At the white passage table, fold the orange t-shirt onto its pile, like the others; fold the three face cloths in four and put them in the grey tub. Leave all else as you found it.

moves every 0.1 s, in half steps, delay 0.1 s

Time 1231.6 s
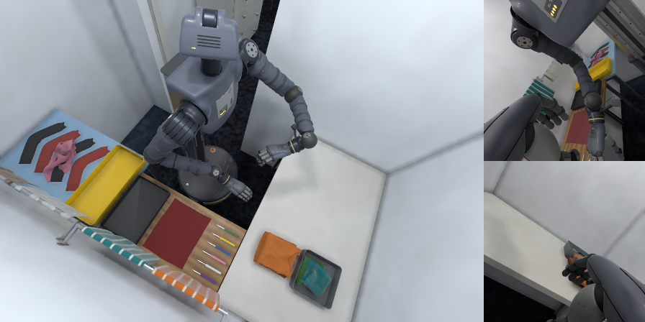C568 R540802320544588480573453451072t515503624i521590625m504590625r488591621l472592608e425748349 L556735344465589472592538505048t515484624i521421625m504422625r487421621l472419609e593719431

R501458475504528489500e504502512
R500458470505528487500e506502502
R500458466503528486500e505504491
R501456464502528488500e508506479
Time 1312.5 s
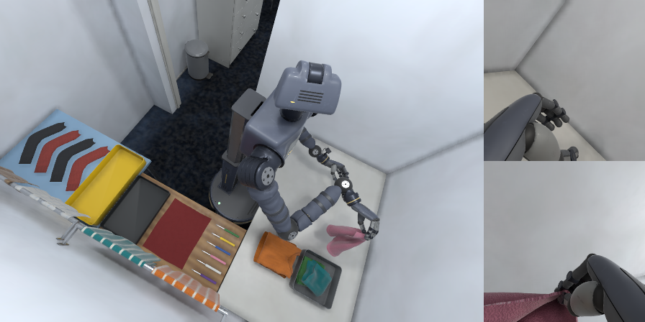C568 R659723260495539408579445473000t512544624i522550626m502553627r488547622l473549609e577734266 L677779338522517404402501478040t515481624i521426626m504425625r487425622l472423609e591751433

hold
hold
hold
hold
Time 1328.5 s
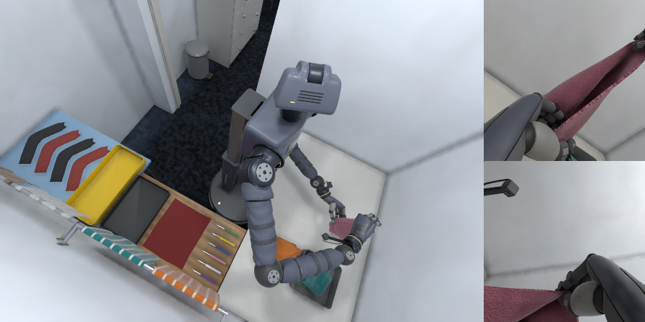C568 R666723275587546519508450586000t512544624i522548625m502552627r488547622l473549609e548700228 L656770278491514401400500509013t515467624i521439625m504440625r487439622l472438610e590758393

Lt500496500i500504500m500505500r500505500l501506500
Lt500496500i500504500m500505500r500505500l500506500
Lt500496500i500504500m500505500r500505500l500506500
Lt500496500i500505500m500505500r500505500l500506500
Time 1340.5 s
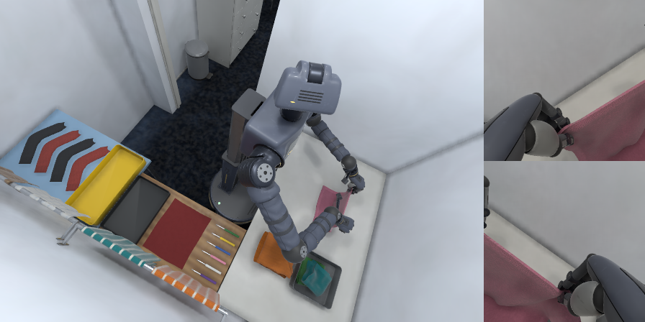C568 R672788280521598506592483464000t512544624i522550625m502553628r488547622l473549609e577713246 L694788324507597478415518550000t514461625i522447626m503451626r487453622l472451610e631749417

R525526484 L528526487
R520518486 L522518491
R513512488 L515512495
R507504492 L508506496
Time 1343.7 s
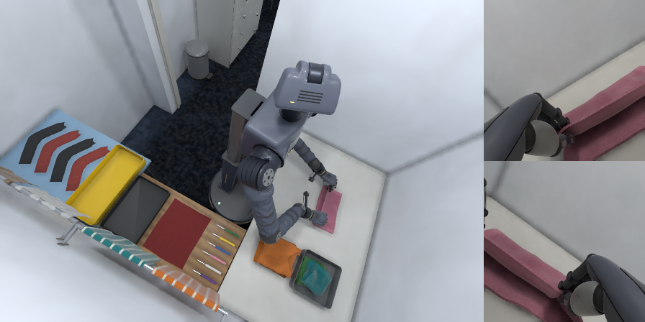C568 R658819290546589496585455472000t512544624i522549625m502553628r488547622l473549609e560741262 L677819335533588466421545541000t514461625i522447626m503451626r487453622l472451610e589757411

R496506499 L497506503
hold
R499500497
hold
Rt509542473r500501500 Lt507453470i496527486
Rt507527485i498487494m502492494r499509501l498507501 L499498502t505467483i498515493m502504496r499492501l498493501
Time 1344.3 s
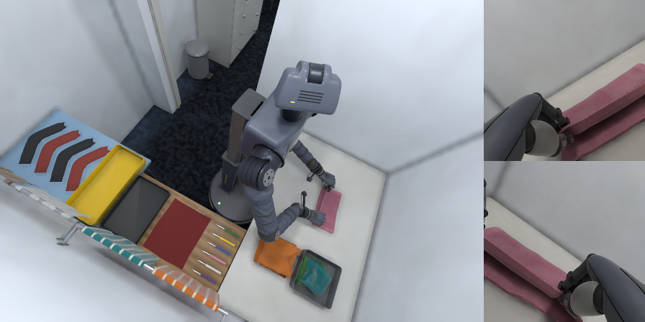C568 R657820291548588496584453472000t512544624i522549625m502553628r488547622l473549609e559742264 L677820335534587465422547541000t514461625i522447626m503451626r487453622l472451610e585757408

R499500497t504496498i499511500m501511498r499520502l497518502 Lt501500498i499491500m500485500r499477502l497482502
R497500497t503472501i500530501m501523499r499529501l500530500 L499498502t500523500i499478500m500474500r500470500l500470500
R496500499t503466501i497529499m502525498r501521500 L497498501t499529499i499479499m500477499r500479499
R497498503t501472501i498521499m501517499r501510498 L495498502t500525500i499480499m501483499r501490498
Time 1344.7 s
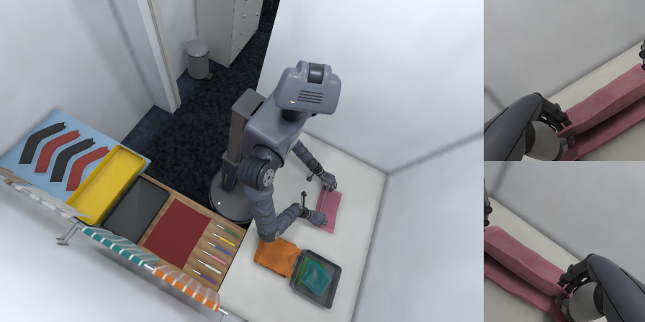C568 R657820290548588495584453472024t515530624i523569627m503569627r486571623l471573611e559742263 L676820336534587465422547540024t515471625i522432626m503431626r487427623l470427611e585757409

R496498505t500489500i498507499r501506498l501506499 L495498502t500510499i499491499r501495499l502494499
R495498502t499498500i500501500 L496498500t500502500l501497499
R495496502t500501500i500499500 L496498500m500499500
L496498500r500499500
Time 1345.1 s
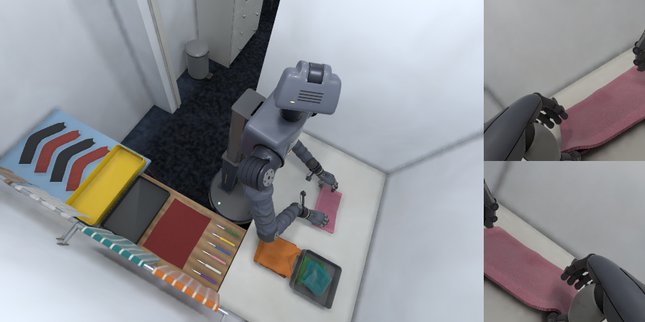C568 R656820291548588495584453472054t515512624i521581625m504581625r488580621l472582610e558742263 L675820336534587465422547540053t515487624i521419625m504420625r488420621l473418609e584757409

R497498503t500501500 L497496501
R497496503 L497494503
R497492503 L497494503
R495488502 L495490502
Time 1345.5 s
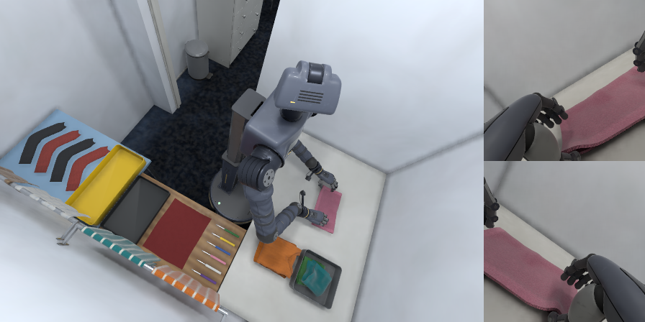C568 R655819291548588495584453472053t515513624i521581625m504581625r488580621l472583609e557742263 L674819336534587465422547540053t515487624i521419625m504420625r488419621l472417609e583757410

R496482500 L495484502
R498478499 L497478501
R497474501 L497474501
R497474503e498488482 L497472501
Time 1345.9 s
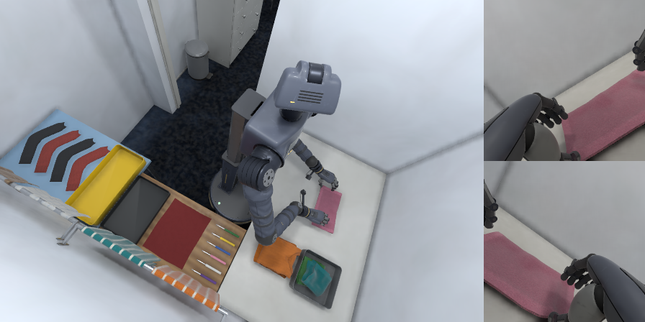C568 R654815291548588495584453472053t515513624i521581625m504581625r488580621l472583609e556741260 L674815337534587465422547540053t515487624i521419625m504420625r488419621l472417609e583756413

R497476501 L499474502
R500484500 L500486500
L500496500
R500500500
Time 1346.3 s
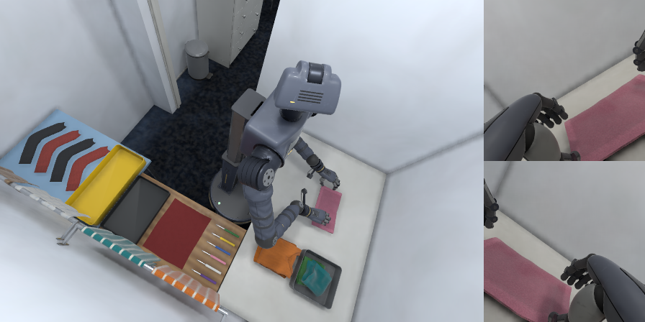C568 R654810292548588495584453472053t515513624i521581625m504581625r488580621l472583609e556739257 L673811337534587465422547540053t515487624i521419625m504420625r488419621l472417609e584756417

hold
hold
Re483514511
Re464526523
Re458532532
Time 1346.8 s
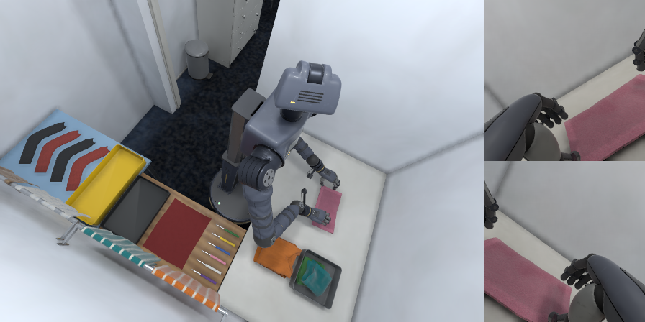C568 R654811292547588495584453472053t515513624i521581625m504581625r488580621l472583609e554740258 L674811337534587465422547540053t515487624i521419625m504420625r488419621l472417609e584756417

Re460530534
Re463530537
Re466528541
Re467528543
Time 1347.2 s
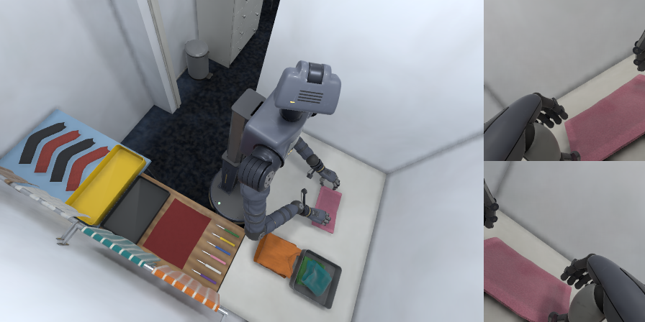C568 R654811292547588495584453472053t515513624i521581625m504581625r488580621l472583609e545747266 L673811337534587465422547540053t515487624i521419625m504420625r488419621l472417609e584756417

Re470526547
Re473524550
Re477520551
hold
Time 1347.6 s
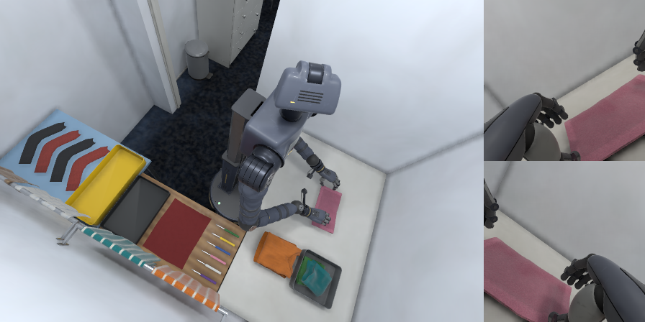C568 R654811292547588495584453472053t515513624i521581625m504581625r488580621l472583609e539752275 L673811337534587465422547540053t515487624i521419625m504420625r488419621l472417609e584756417

Re494506515
hold
hold
hold
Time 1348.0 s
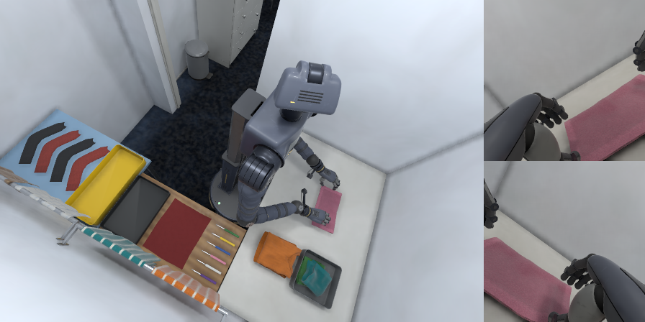C568 R654811292548588495584453472053t515513624i521581625m504581625r488580621l472583609e537754280 L673811337534587465422547540053t515487624i521419625m504420625r488419621l472417609e584756417

R502494501500498504500t500492500i500507500m500507500r500508500l500508499 L502494501503500503500t500501500m500499500r500499500l500499500
R503490499501498509500t500491500i500508500m500509500r500509500 L504488500506500507500e538498531
R503484492501496513500i500507500m500507500l500506499 L509484499510502512500e562494544
R503478491503494520500r500503500 L513480500515502516500e578492542
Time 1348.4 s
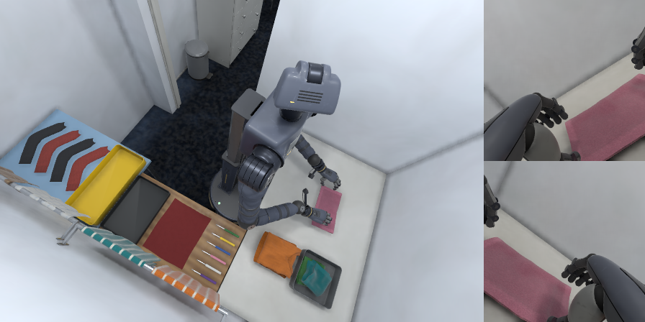C568 R654809292544590496586457473067t515506624i521588625m504588625r488588621l472590609e538753277 L674809337531589468420543542054t515488624i521419625m504419625r488419621l472416609e587755420

R501468485504494525500l500501500 L516474497520502520500e588490533
R499460480503494527500 L517470495521502523500
R496456475504492529500 L518468492523504524500
R495454473504492529500 L516470491523506524500
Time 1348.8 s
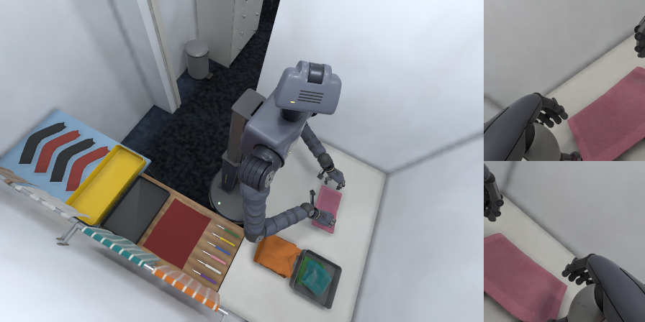C568 R653802288526596500594474477070t515504624i521589625m504589625r488590621l472592608e544746263 L677803337516597481415523548054t515488624i521419625m504419625r488418621l472416609e605753427

R493456474502486524500 L514474490519514518500
R491462478499482519500 L512478492515524512500
R491464473498480516500 L512480492512528507500
R490462469498478516500 L513480488511530506500
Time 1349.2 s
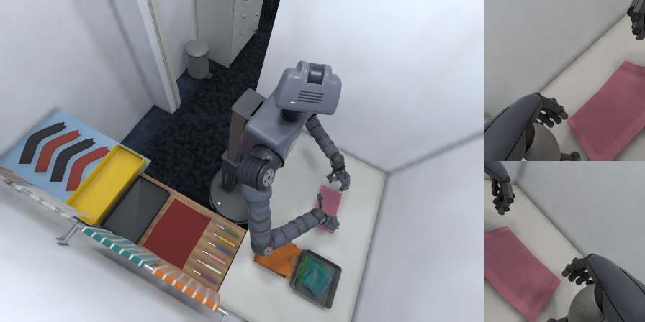C568 R651793282509600502599491488070t515504624i521589625m504589625r488590621l472592608e550735251 L679798335503600494421506561054t515488624i521419625m504419625r488418621l472416609e622750426

R487458461499478515500 L514480486512530507500
R486458458499478515500 L514480484512530507500
R484458458498478516500 L514480484511528506500
R482456455496480516500 L514480486511528506500
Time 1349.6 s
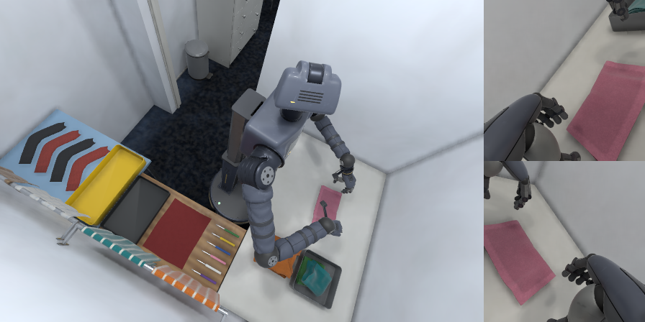C568 R648784273498600500600502505070t515504624i521589625m504589625r488590621l472592608e552723241 L682794332498600504437496578054t515488624i521419625m504419625r488418621l472416609e635745424

R481456454497480514500 L511482487512530509500
R481460454499478515500 L511482487512530507500
R483464453499478515500 L509486488511530506500
R484466456497478514500e502458482 L505490491511530506500
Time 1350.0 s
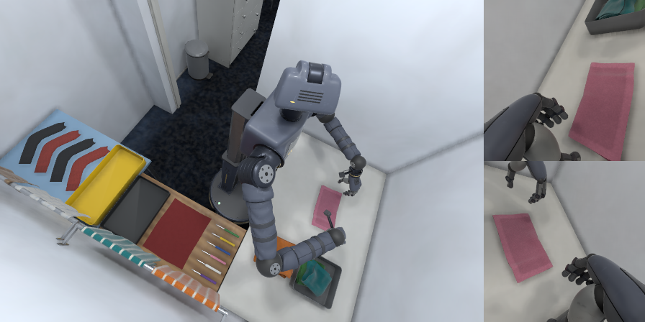C568 R643775263487599497597513521070t515504624i521589625m504589625r488590621l472592608e551712234 L685790330495599514457485589054t515488624i521419625m504419625r488418621l472416609e645740419

R484468458497476509500 L504492495507528505500
R483470460499474504500 L501494498501530503500
R482472461499472497500 L499494502497532501500
R482474461500472494500 L499494504494532500500
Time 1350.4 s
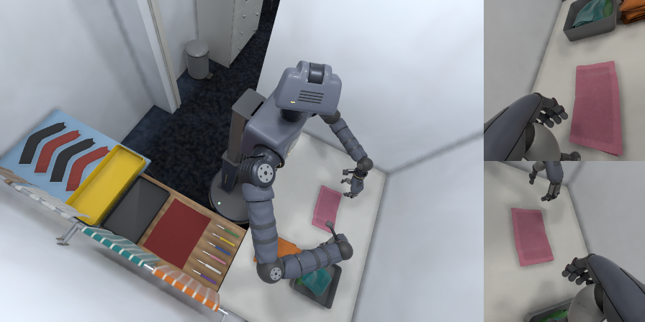C568 R640768254483598492590519538070t515504624i521589625m504589625r488590621l472592608e550705231 L685788329496598518479481596054t515488624i521419625m504419625r488418621l472416609e651736416

R483476460500472494500 L499494504493530502500
R484476458500470494500 L499496504493530502500
R485478460500470494500 L500496504494532500500
R485478460500470494500 L500496504494532500500
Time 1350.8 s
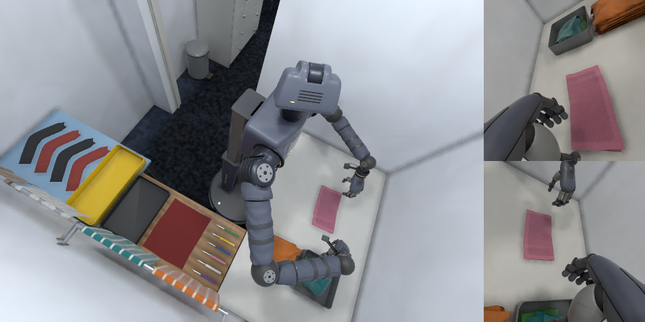C568 R636762244491599489581514558070t515504624i521589625m504589625r488590621l472592608e545702229 L685787330499599514503486599054t515488624i521419625m504419625r488418621l472416609e653734417

R483480460500470494500 L500498506494532500500
R483482460500472494500 L500498506494530500500
R485486465500474494500 L500498506496528500500
R490488471500478496500 L499498508496524500500
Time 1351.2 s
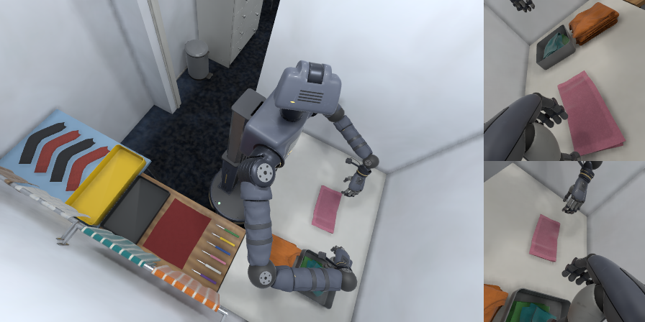C568 R633758236498599488567510574070t515504624i521589625m504589625r488590621l472592608e542700228 L685787331503600509527490596054t515488624i521419625m504419625r488418621l472416609e655732417

R494492476500482496500 L500500506496518500500
R495494485499488497500 L502500505497512501500
R496498492
R499500497500498500500 L500500500500502500500
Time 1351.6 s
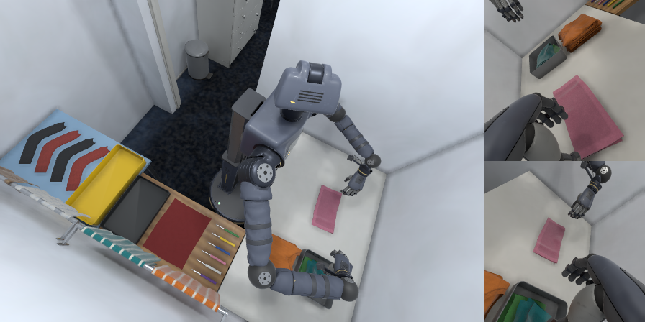C568 R631756231502599488558509581070t515504624i521589625m504589625r488590621l472592608e542700228 L686787332503600506538493592054t515488624i521419625m504419625r488418621l472416609e656732417

L498500499
hold
hold
R500508500e499502497 L499508502e502506501
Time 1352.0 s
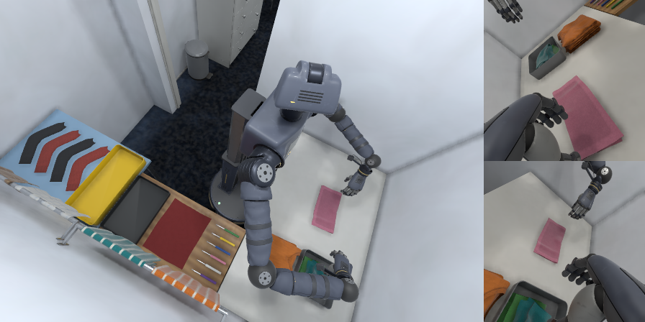C568 R631757231502599488557508582070t515504624i521589625m504589625r488590621l472592608e542700228 L685787332503600506539493592054t515488624i521419625m504419625r488418621l472416609e656732417

R500522500e499516497 L500522500e502520501
R500534500e498534499 L502536501e502534501
R500546500e500544500 L500546500e500542500
R500552500e499546502 L500552500e499546497
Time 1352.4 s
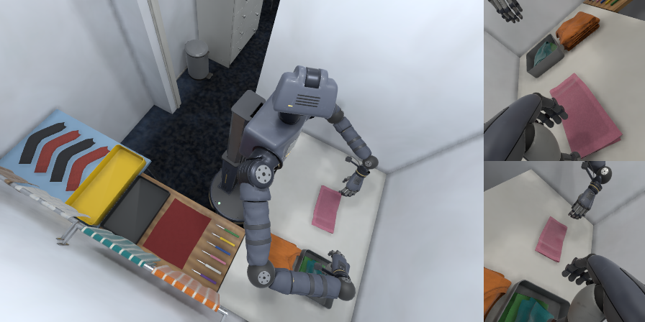C568 R631762231502599488557509582070t515504624i521589625m504589625r488590621l472592608e542704227 L685793332503600506539493592054t515488624i521419625m504419625r488418621l472416609e656736417

R500550500e499546502 L500550500e499544497
R500542500e500542500 L500540500e500542500
R500538500e498540499 L500538500e500542500
R499538502e498540499 L500540500e500542500
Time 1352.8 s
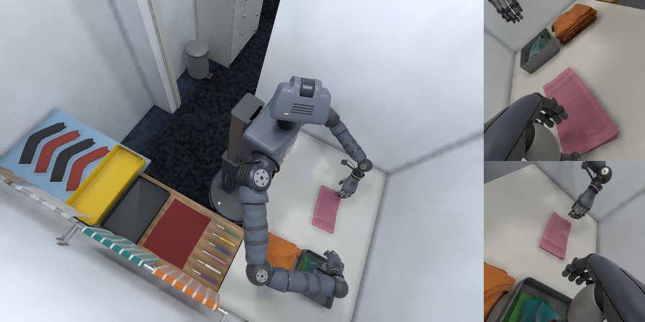C568 R632773231502599488557509582070t515504624i521589625m504589625r488590621l472592608e543714228 L685803332503600506539493592054t515488624i521419625m504419625r488418621l472416609e656746416

R499540502e498542499 L500540500e500542500
R500540500e498542499 L500540500e500542500
R500536500e498540499 L500534500e502540501
R500522500e498530499 L498522499e503530503
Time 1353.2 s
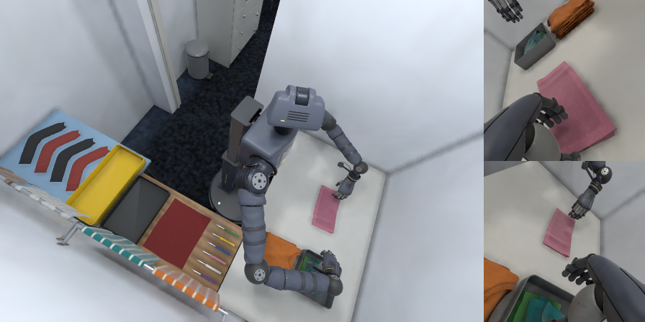C568 R631782231502599488557509582070t515504624i521589625m504589625r488590621l472592608e542723228 L685813332503600506539493592054t515488624i521419625m504419625r488418621l472416609e656755416

hold
L499500502
hold
hold
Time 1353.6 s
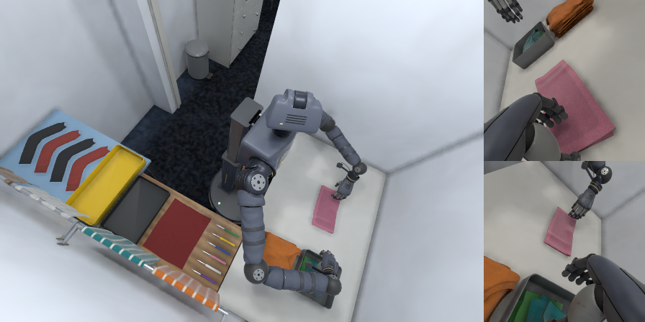C568 R631784231502599488557509582070t515504624i521589625m504589625r488590621l472592608e542727227 L685814332503600506539493592054t515488624i521419625m504419625r488418621l472416609e656759417

hold
L500506500497500501500
L499508502495500502500
L501512503495500502500
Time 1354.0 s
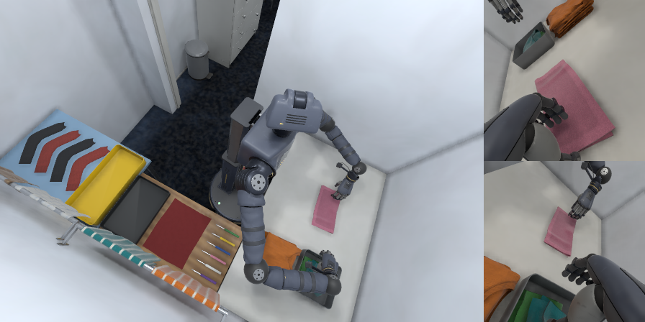C568 R632784231502599488557509582070t515504624i521589625m504589625r488590621l472592608e542727227 L685815332503600505539494592054t515488624i521419625m504419625r488418621l472416609e656759417

L501514503492500504500
L499518502490500505500
L500522504488500504500
L500524504487500506500
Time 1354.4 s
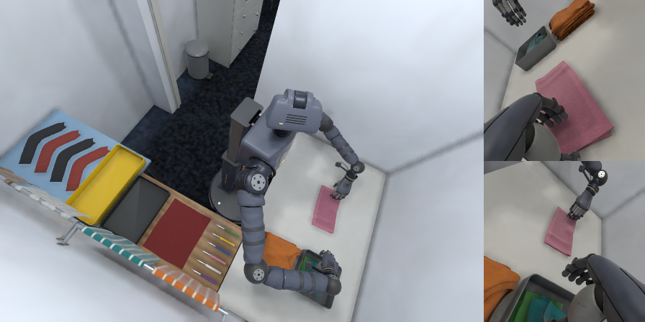C568 R632784231502599488557509582070t515504624i521589625m504589625r488590621l472592608e542727227 L685818332500600499539501592054t515488624i521419625m504419625r488418621l472416609e654760418

L499522504487500506500
L499520502490500505500
L499518502492500504500
L499514502492500504500
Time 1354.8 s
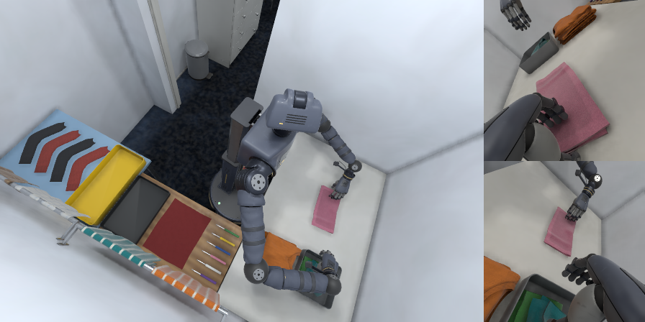C568 R632784231502599488557509582070t515504624i521589625m504589625r488590621l472592608e542727227 L685823333496599490539511592054t515488624i521419625m504419625r488418621l472416609e651763418

L499508502
L499506502497502501500
hold
hold
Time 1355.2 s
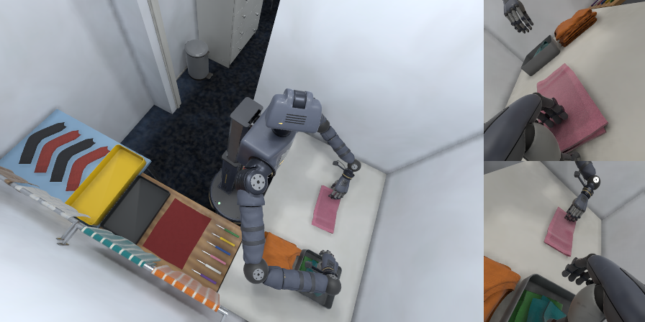C568 R631784231502599488557509582070t515504624i521589625m504589625r488590621l472592608e542727227 L685824333494599487539515591054t515488624i521419625m504419625r488418621l472416609e651764418

L499508497t500495500i500504500m500504500r500504500l500504500
L497508497497500501500i500505500m500505500r500505500l500505500
L496508494495500502500m500505500r500505500l500505500
L496508494t500495500i500504500m500505500r500505500l500505500
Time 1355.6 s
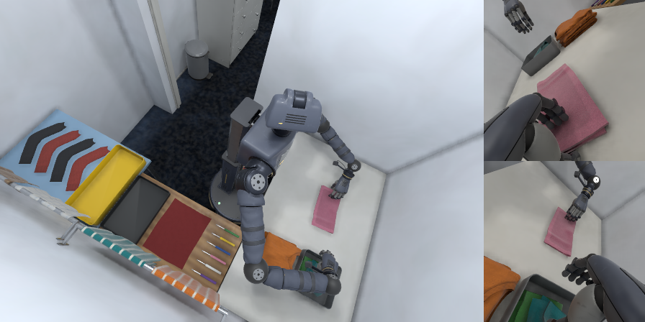C568 R631784231502599488557509582070t515504624i521589625m504589625r488590621l472592608e542727227 L685824332494599486539515591049t515487624i521423625m504423625r488422621l472421609e651764418

R501502498 L496508494495500502500t500495500i500504500m500505500r500505500l500505500
L495508492494500504500t500495500i500504500m500505500r500505500l500505500
L494508493494500504500t499500500i500504500m500505500r500505500l500505500
L494510493494500504500i500504500m500505500r500505500l500505500
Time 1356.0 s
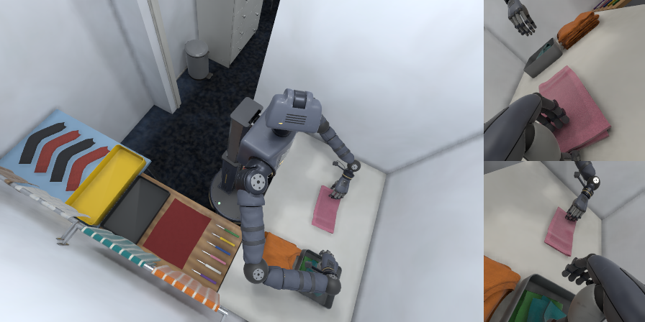C568 R631784231502599488557509582070t515504624i521589625m504589625r488590621l472592608e542727227 L685823331493598483539518590043t515486624i521428625m504429625r488429621l472427609e650764417

L496510494492500504500i500504500m500505500r500505500l500505500
L496512494492500504500i500504500m500505500r500505500l500505500
L494512493492500505500i500504500m500505500r500505500l500505500
L494514493490502505500i500504500m500505500r500505500l500505500
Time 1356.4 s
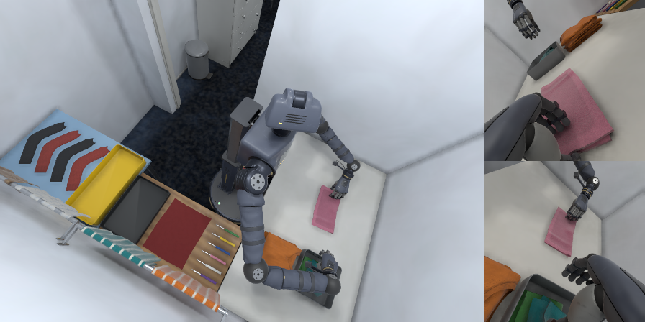C568 R631784231503599488557509582070t515504624i521589625m504589625r488590621l472592608e542727227 L684823330492597479538523590041t515490624i521433625m504435625r488435621l472433609e649765417

L494516493487502506500i500504500m500505500r500505500l500505500
L494516493486500508500i500504500m500505500r500505500l500505500
L493518491484500509500t499494501i500504500m500505500r500505500l500505500
L493520491482502508500i500504500m500505500r500505500l501505500
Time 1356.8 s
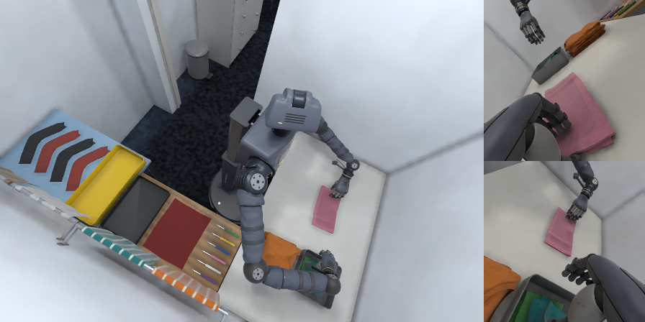C568 R631784231503599488557509582070t515504624i521589625m504589625r488590621l472592608e542727227 L684822329489595472537530588037t515492624i521438625m504442625r488441622l472440609e648766416

L492522493487502506500i500504500m500505500r500505500l501505500
L492524493i500504500m500505500r500505500l500505500
Li500505500m500505500r500505500l500505500
Li500505500m500505500r500505500l500505500
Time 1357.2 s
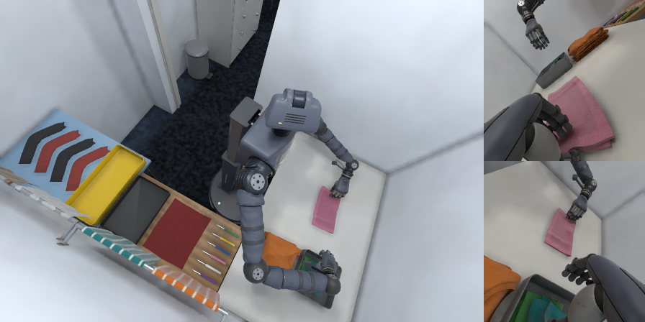C568 R631784231503599488557509582070t515504624i521589625m504589625r488590621l472592608e542727227 L684822328487593467537536586024t515485624i521443625m504448626r488448622l472446609e647767415

Li500505500m500505500r500505500l500504500
Li500505500
Li500505499
Lt500496500
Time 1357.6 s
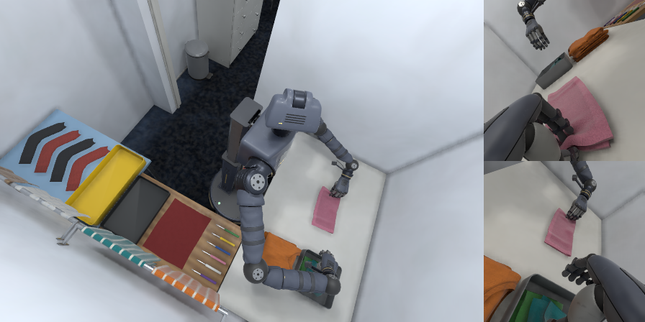C568 R631784231502599488557509582070t515504624i521589625m504589625r488590621l472592608e542727227 L684822328487593466537536586015t515481624i521449626m504453626r488453622l472451609e647767415

Lt502477496i499509496m500505497
Lt504461488i498516492m501509494
Lt506455479i498522488m501512492
Lt506458479i497522488
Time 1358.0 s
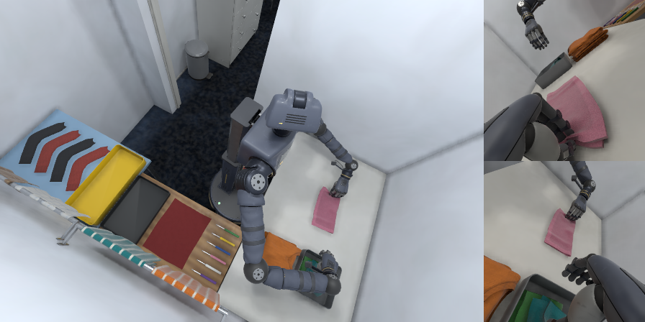C568 R631784231502599488557509582070t515504624i521589625m504589625r488590621l472592608e542727227 L683824328486593466537537585001t515470623i521454624m503455625r488453622l472451609e647768414

L494508498i496523487
Lt506458478
Lt506457477
hold
L494504498t506457477
